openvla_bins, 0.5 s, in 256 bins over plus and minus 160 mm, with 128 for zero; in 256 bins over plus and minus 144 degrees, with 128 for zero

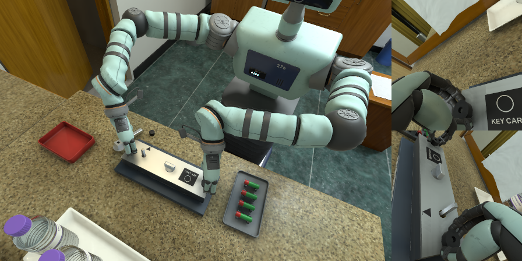R -207 52 659, -9 60 79, 35 77 -54, 22, tips 13 23 104, 20 58 105, 4 57 105. L 31 153 605, -9 61 79, -16 -79 59, 22, tips 12 -21 104, 20 -56 105, 6 -56 105. Base. Camera 646, 8 -61 -79

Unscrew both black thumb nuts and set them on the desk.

129 128 128 125 149 156 94 128 124 128 128 132 129 128 132 128 128 127 128 125 149 156 91 128 133 129 128 125 128 128 124 128 128 128 128
